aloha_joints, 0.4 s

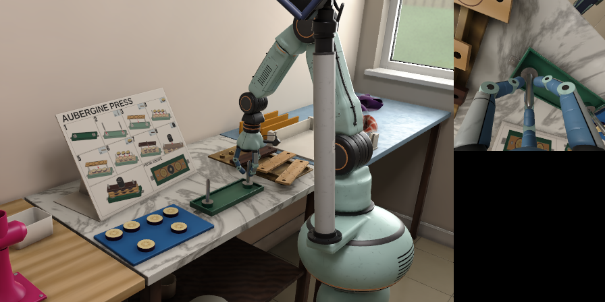R joints 3 9 131 1 32 -98, 335 -16 64, 0 0 -100, -7 100 0, 19, tips 0 -18 146, 15 8 147, -15 8 146. Torso joints 274. Base. Camera -595 1218 721, 60 -72 -36, -75 -65 5
[0.050, 0.166, 2.286, 0.022, 0.550, -1.707, 0.14, 0.000, -0.018, 0.146, 0.015, 0.008, 0.147, -0.015, 0.008, 0.146, 0.274, 0.000, 0.000, 0.000]

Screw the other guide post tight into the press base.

[0.046, 0.166, 2.287, 0.011, 0.550, -2.591, 0.08, 0.000, -0.014, 0.146, 0.011, 0.006, 0.147, -0.011, 0.006, 0.146, 0.274, 0.000, 0.000, 0.000]
